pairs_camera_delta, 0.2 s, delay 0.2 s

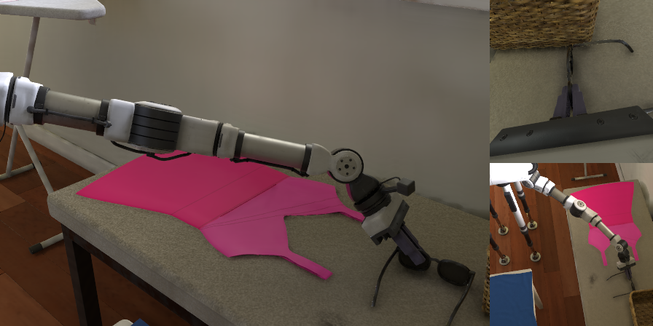R 330 176 988, 64 77 1, -47 40 -78, 6. Camera 1140, 0 -89 -45

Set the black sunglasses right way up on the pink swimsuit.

position x=-1 y=-9 z=-3 rotation rx=+0.1 ry=+0.0 rz=+0.0 grip=-3
